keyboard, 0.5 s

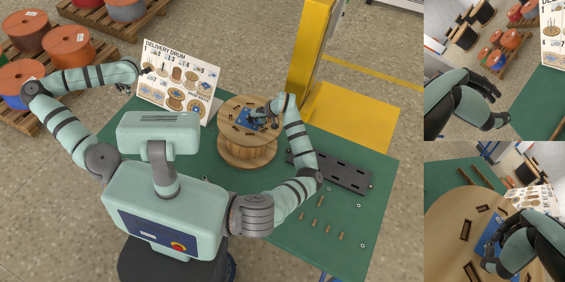R 161 1083 836, 0 100 0, -87 0 50, 5, tips 15 26 90, 15 49 92, 6 36 58. L -351 941 902, 0 100 0, 72 0 -69, 27, tips 13 -20 104, 18 -59 105, 3 -59 105. Base. Camera 1289, -1 82 57, 100 1 0

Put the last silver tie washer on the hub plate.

R> a2 f2 w3 x3
